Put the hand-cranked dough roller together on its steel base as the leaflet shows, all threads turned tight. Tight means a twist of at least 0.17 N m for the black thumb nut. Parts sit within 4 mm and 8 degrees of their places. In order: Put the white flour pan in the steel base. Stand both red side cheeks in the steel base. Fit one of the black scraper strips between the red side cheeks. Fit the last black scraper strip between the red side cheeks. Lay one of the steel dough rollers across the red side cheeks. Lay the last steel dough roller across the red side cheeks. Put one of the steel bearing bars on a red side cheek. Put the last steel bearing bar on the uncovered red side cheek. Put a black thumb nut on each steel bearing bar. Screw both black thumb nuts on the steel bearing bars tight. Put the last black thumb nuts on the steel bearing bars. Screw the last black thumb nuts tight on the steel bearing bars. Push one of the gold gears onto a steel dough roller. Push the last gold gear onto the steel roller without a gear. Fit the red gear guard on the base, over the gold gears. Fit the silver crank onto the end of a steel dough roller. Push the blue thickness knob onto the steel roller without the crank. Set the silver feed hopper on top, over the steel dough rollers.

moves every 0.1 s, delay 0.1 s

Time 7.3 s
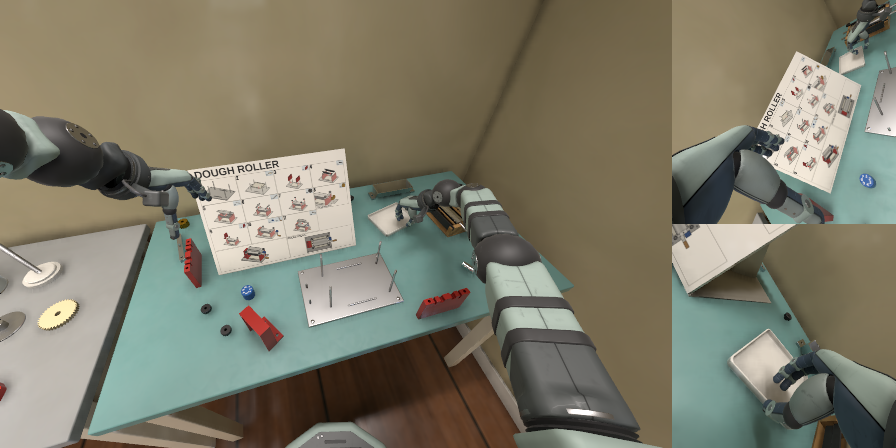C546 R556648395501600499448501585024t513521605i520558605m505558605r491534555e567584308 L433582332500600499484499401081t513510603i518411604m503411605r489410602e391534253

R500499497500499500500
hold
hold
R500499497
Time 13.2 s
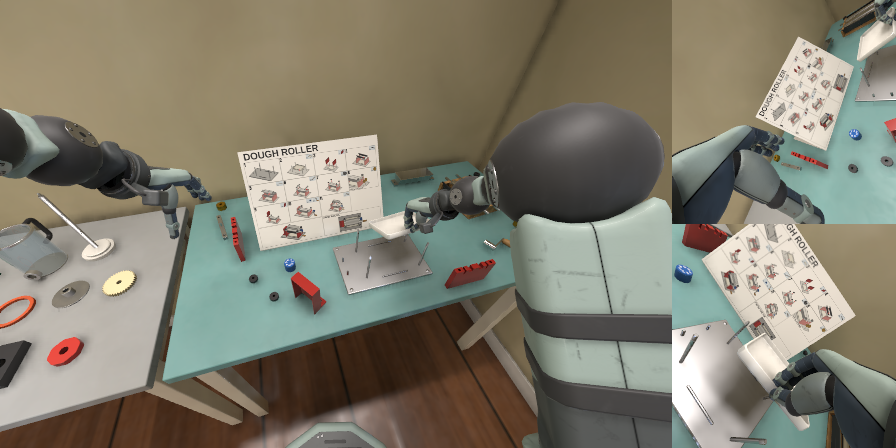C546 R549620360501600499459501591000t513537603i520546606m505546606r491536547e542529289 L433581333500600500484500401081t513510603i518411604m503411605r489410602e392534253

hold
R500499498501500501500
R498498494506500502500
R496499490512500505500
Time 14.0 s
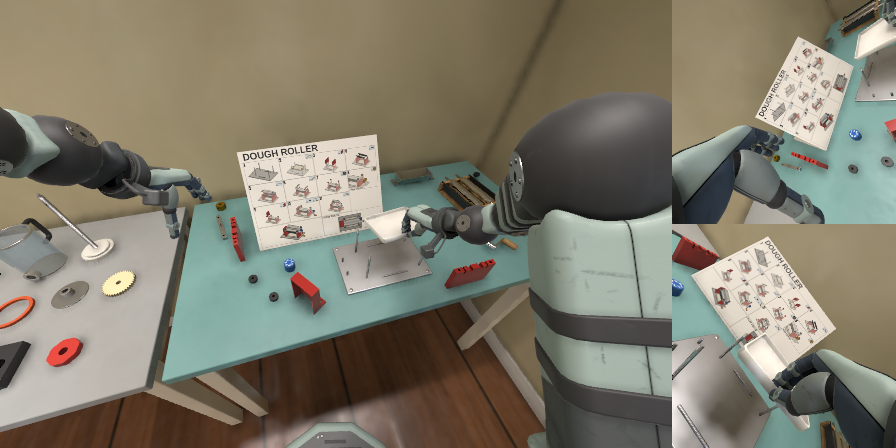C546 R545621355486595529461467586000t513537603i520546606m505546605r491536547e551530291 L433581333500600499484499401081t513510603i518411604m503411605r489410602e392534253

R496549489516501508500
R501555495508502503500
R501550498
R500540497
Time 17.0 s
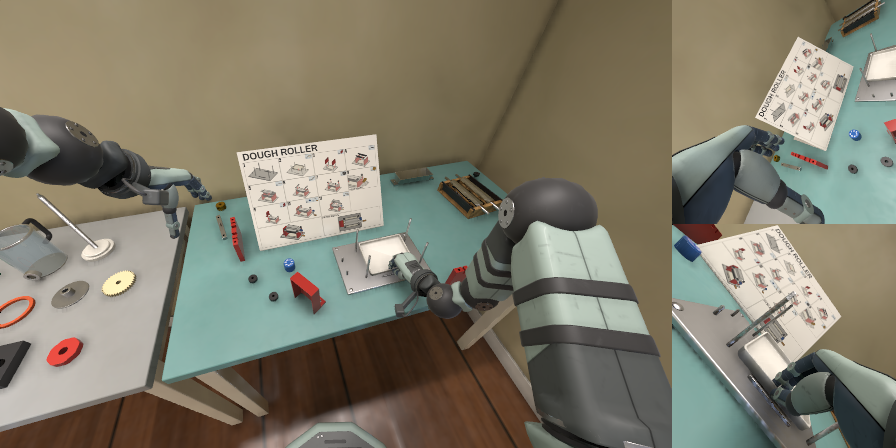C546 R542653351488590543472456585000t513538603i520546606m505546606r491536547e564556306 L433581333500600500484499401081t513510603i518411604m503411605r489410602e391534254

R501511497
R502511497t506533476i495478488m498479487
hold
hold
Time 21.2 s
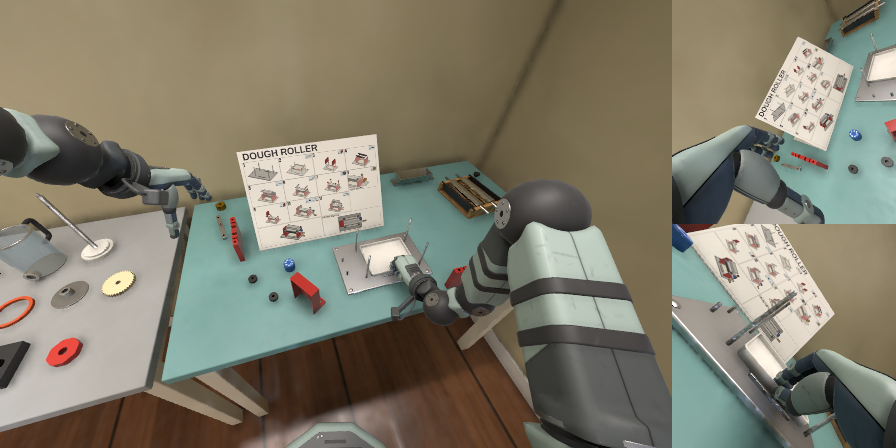C546 R542653350492588546477453586000t513540602i520547606m506548606r491536547e563556306 L433581333500600499484499401081t513510603i519411604m504411605r490428603e391534253

Lr502539456
hold
hold
Lr500501495
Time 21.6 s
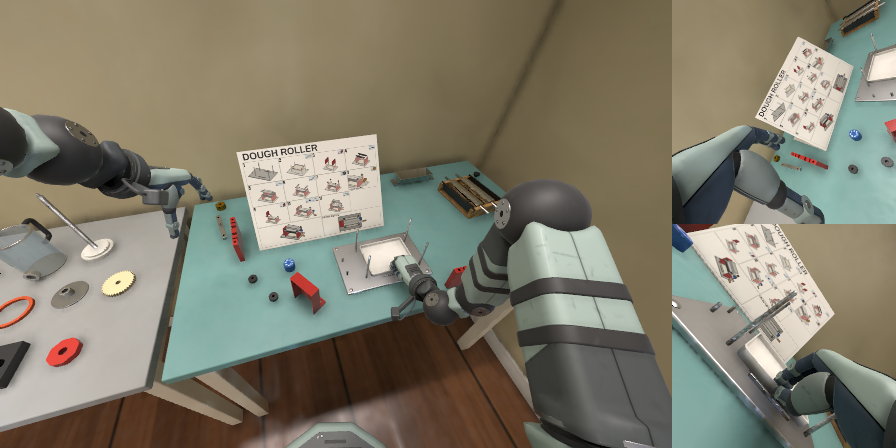C546 R542653350492588546477453586000t513540602i520547606m506548606r491536547e563556306 L433581333500600499484499401081t513510603i520411604m505411605r492467559e391534253

Rt504526484i497483492m498482489 L501500500500501500500t500499500i500504501m500502500r500499496
Rt501509496i499494498m499494497 L499506505500504500500t500495501i500508501m500505500e497507508
Rt500499500i501500500m500501500 L497514512500509500500t500492501i500511501m500508500e493515514
Ri504500500 L494526523500517500500t500490501i500511500m500510500e493520519
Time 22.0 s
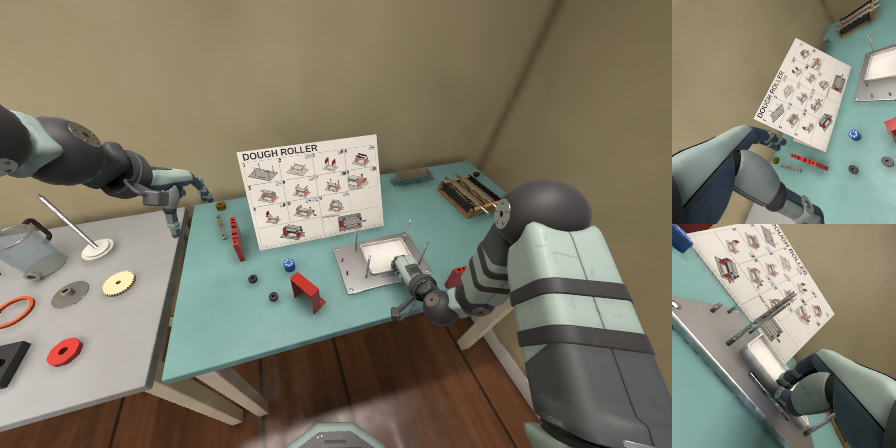C546 R542653350492588546477453585000t512539602i519549607m505550607r491536547e563557306 L432584335499600499478499402077t513506604i520419606m505415605r492466556e390537256

R500499499t500499500i501500500 L493535532500523500500t500489500i500510500m500511500
R501492495t500498500m500500499 L491541537500527500500t500489500i500511500m500512500
R503482490t500496500i499501499m500502499 L491542538500528500500t500488500i500511500m500512500
R508472489499500500500t500491501i499505499m500505499r500499502 L491542538501528500500t500494500i500504500m500511500
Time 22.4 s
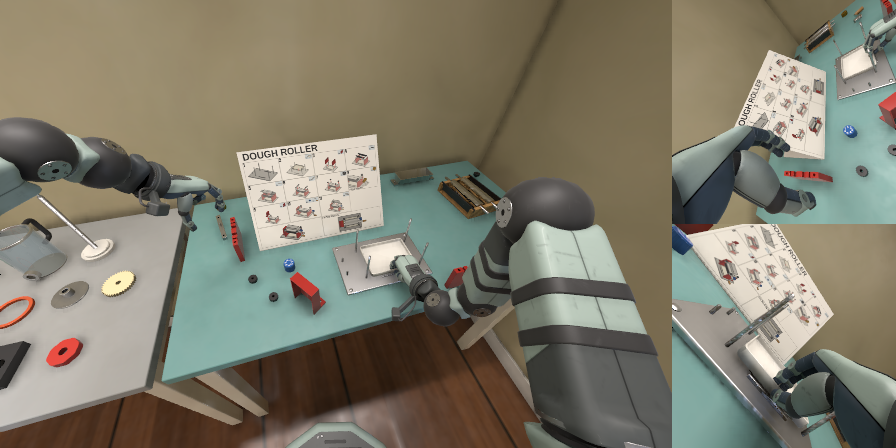C546 R543650348492588546477454586002t512536602i520550607m506551606r491536547e563554304 L429600350499600498445498417050t513493604i520432606m505429605r492466556e390545266

R513466490497500499500t501485501i500509498m499508498r500499504 L491542538501529500500t500495500i500504500m500505500
R524458493494500499500t501483502i500510499m500509499r500500505 L491542539501529499500t500496500m500504500
R534455496490500498500t500485502i501510500m500509500r500499505 L491541539500527499500t500496500
R542464498488500498500t500490501r500499504 L492536533501523500500i500502500m500502500
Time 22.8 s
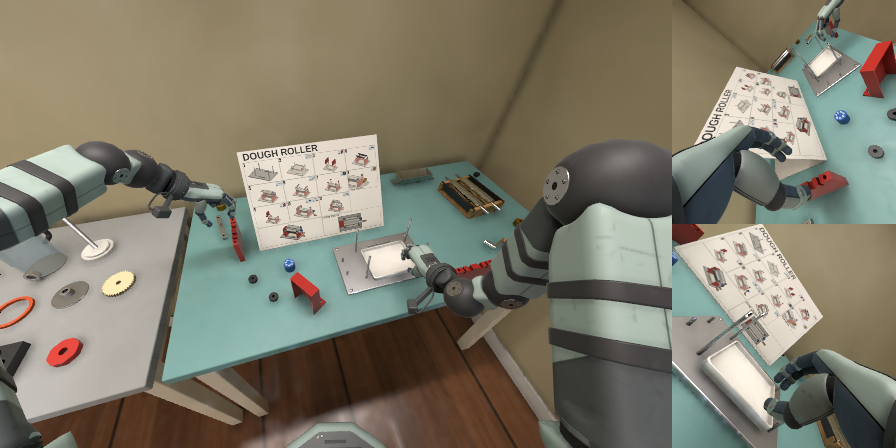C546 R552634345494592538477461589028t513520604i519561605m505561605r491535552e565533293 L424618366500600498416499445039t513488604i520436606m505436605r492466556e402554286

R545475499487499498500r500499504 L494530526501519500500t501488498i500507499m500507498r500500498
R550485499486499497500 L496526518501514500500t500499500i500501500m500501500r500501500
R556492498484499497500 L499523509i500498500m500499500
R560498498482499497500 L499517502501502500500m500496501r500500501
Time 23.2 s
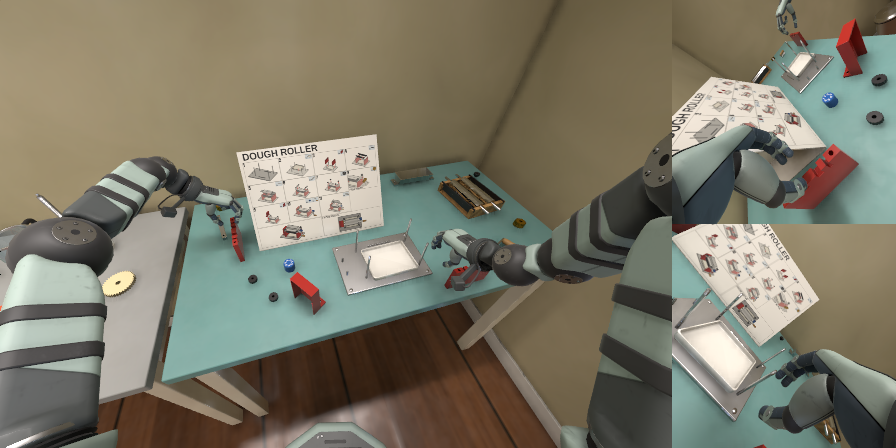C546 R572627345497598519475481595036t513515605i520564606m506564606r491534555e569525283 L422630375500600499407499464033t513483604i520438605m505438605r492467555e414569299

R558500498482499497500 L500508499
R547505498486499497500
R527513498492499498500
R510516498497500499500
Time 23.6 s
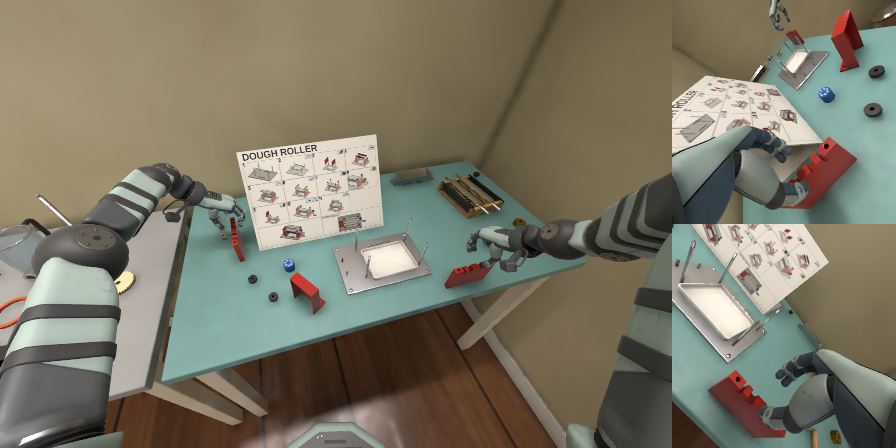C546 R591630344501600499473501596037t513515605i520564606m506564606r491534556e576529285 L422633375500600499406500465037t513485604i520436605m505436605r492466556e414571299

R502509499
L499499497
hold
R499499498
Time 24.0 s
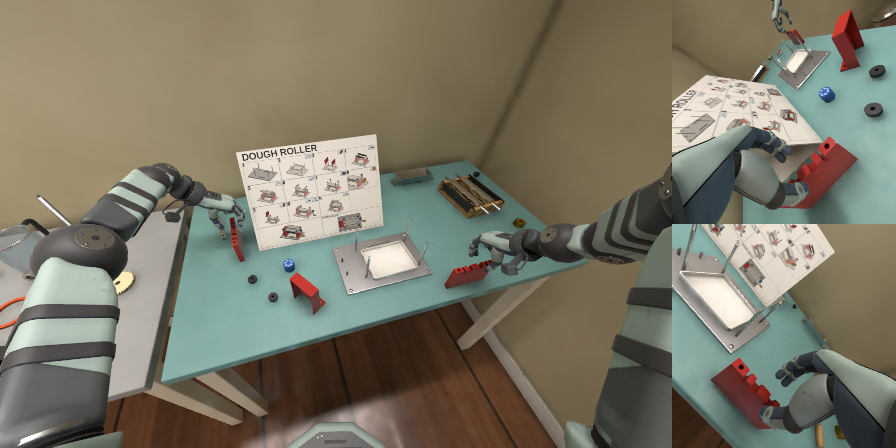C546 R592632344501600499473501596037t513515605i520564606m506564606r491534556e577530286 L422633375500600499407500464037t513485604i520436605m505436605r492466556e414571299

hold
hold
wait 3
R499499499 L501498497
hold
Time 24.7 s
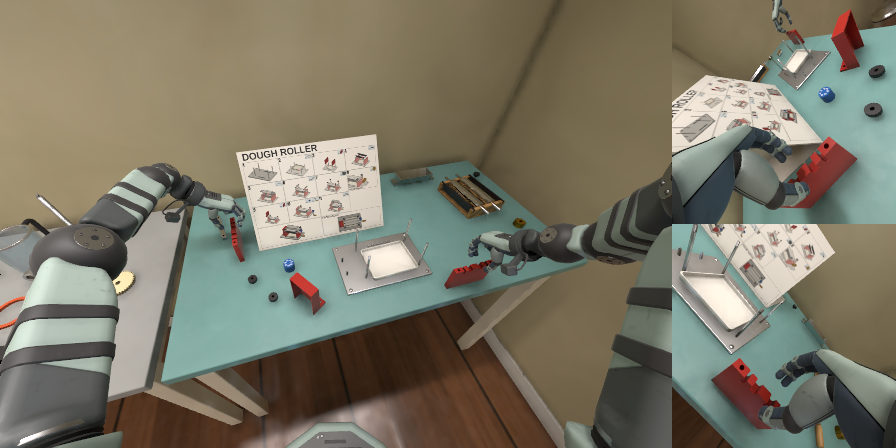C546 R591632344501600499473501596037t513515605i520564606m506564606r491534556e576530286 L422633375500600499407500464037t513485604i520436605m505436605r492466556e414570299

L500499497
hold
hold
R494497499500494500500t500504500i500496500m500496500
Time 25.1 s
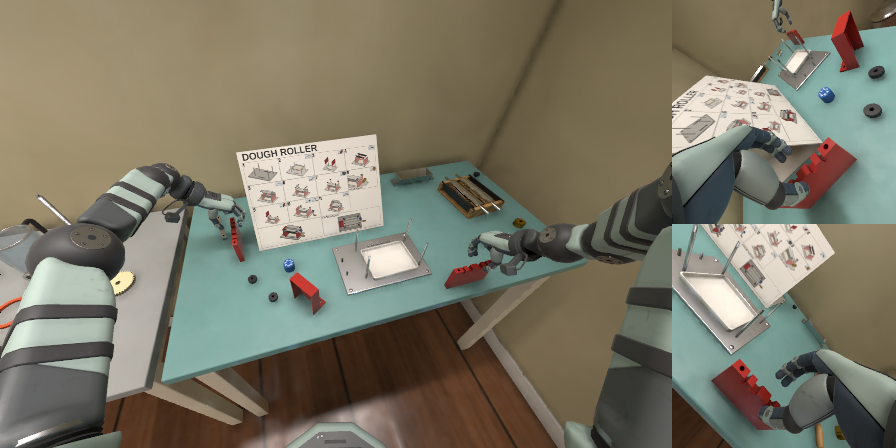C546 R591632344501600499473501596037t513515605i520564606m506564606r491534556e576530286 L422632375500600499407500464037t513485604i520436605m505436605r492466556e414570299

R488495499500488500500t500506500i500494500m500494500
R479492499500480500500t500506500
R472491498500472500500t500505500i500494500m500494500
R467491498500467500500t500504500i500494500m500494500
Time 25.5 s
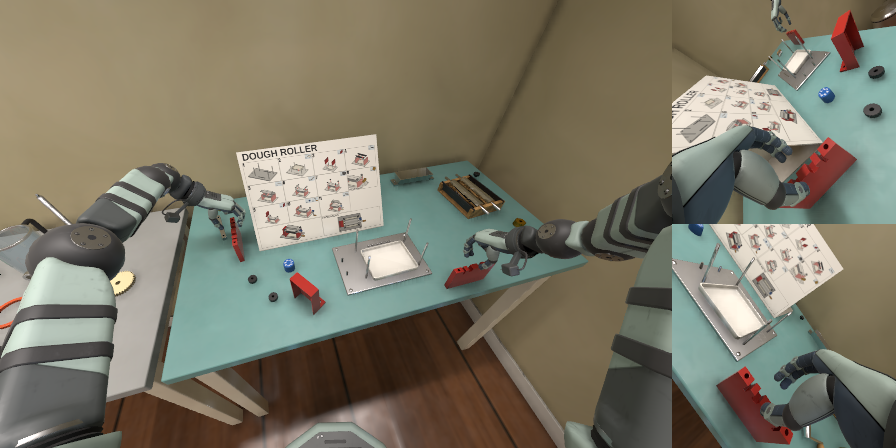C546 R585630344501600499453501588026t513520605i520559606m506558606r491534556e575530286 L422632375500600499407500464037t513485604i520436605m505436605r492466556e414570299

R464493498500465501500t500504500i500494500m500494500
R464496499499464501500t500504500i500494500m500494500
R463499499499463501500t500504500i500494500m500494500
R463501499500463500500t500505500i500494500m500495500
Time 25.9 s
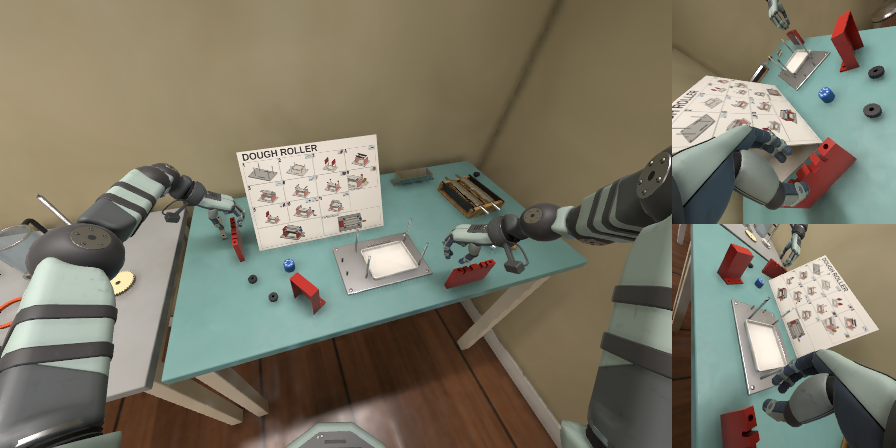C546 R570628343501600499416501554014t513524605i520552606m506551606r491534556e573533290 L422632375500600499407500464037t513485604i520436605m505436605r492466556e414570299

R463504498500464500500t500505500
R463513498500464501500t500505500
R463524498500464501500t500503499i500498499m500498499
R468531498500468501500t500509497i499495498m499495498r500500498
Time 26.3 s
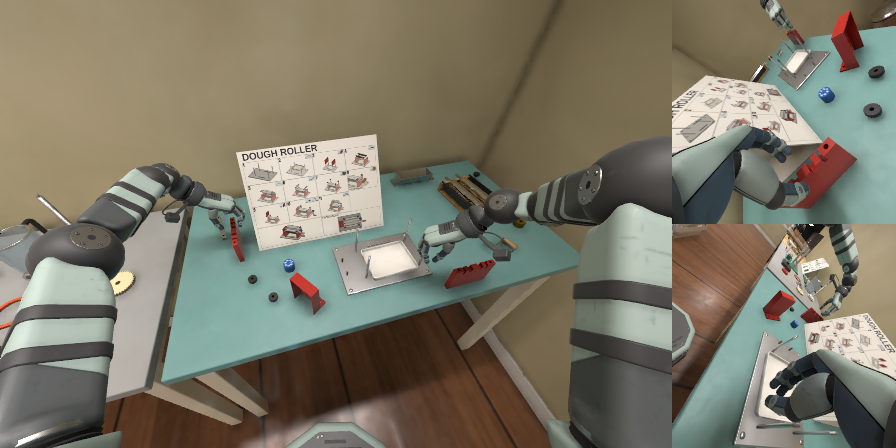C546 R555631343501600499400501504005t513530605i520547606m506547606r491534556e568543298 L422632375500600499407500464037t513485604i520436605m505436605r492466556e414570299

R474532498500475500500t499502500i500500499m500500499r501500500
R484529498500485500500i500501501r501500500
R493522498500494500500i500503501m500502501r500500501
R499513498m500501501
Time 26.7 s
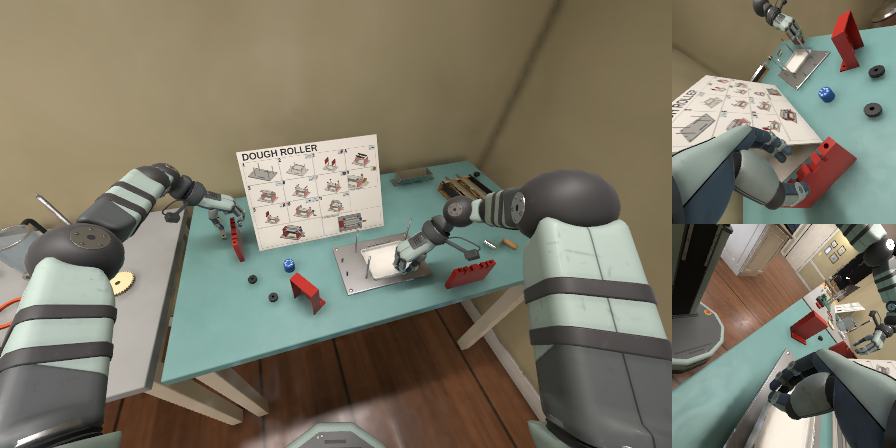C546 R546644343501600499404501473001t512533604i520546605m505546604r492534555e565554304 L422633374500600499407500464037t513485604i520436605m505436605r492466556e414570298

hold
hold
hold
hold
R501507500501499500500
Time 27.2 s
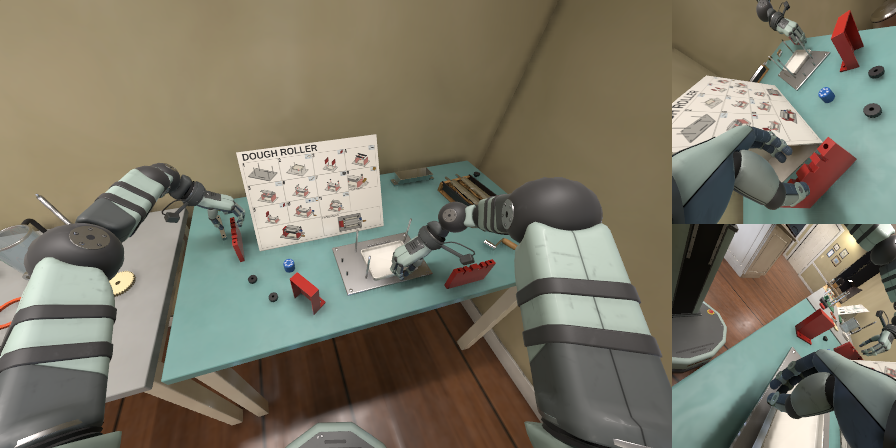C546 R546646343501600499404501473002t512532605i520547605m505547605r492534555e564555305 L422632375500600499407500464037t513485604i520436605m505436605r492466556e414570299

R501515500
R500516501501500500500
R500510502
R499504503501500500500
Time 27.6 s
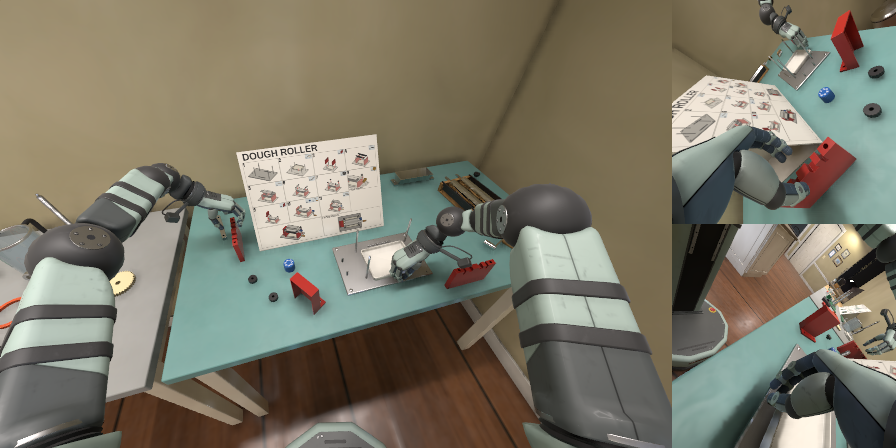C546 R546652344501600500404501473002t512532605i520547605m505547605r492534555e564560306 L422633375500600499407500464037t513485604i520436605m505436605r492466556e414570299

R499501504
R499499505
R499500504
R498500504
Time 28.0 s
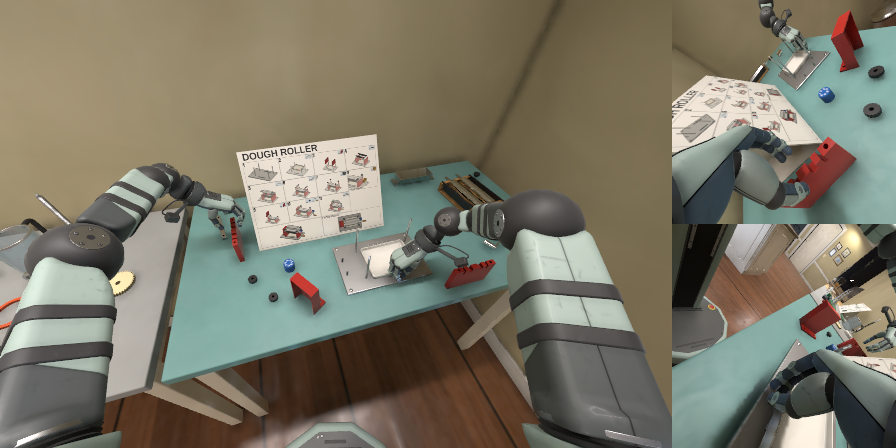C546 R545652346501600500404501473002t512532605i520547605m505547605r492534555e565562307 L422632375500600499407500464037t513485604i520436605m505436605r492466556e414570299

R498499504
hold
hold
hold
